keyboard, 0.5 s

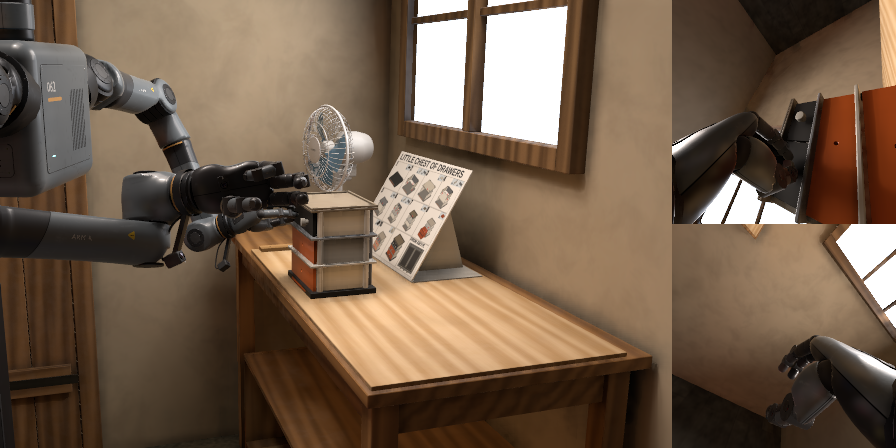R -75 164 917, 52 -12 -84, 83 -15 54, 50, tips 17 14 124, 27 80 125, 6 80 125, -13 40 67. L -105 339 1669, 95 0 33, -24 67 70, 8, tips 19 -31 123, 24 -56 125, 6 -55 124, -13 -40 60. Base. Camera 1262, 0 21 98, 100 -1 0

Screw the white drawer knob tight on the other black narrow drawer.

L> a2 f1 w1 i42 j14 x8 thumb -1 0 0 index 0 1 0 ring 0 -2 -2
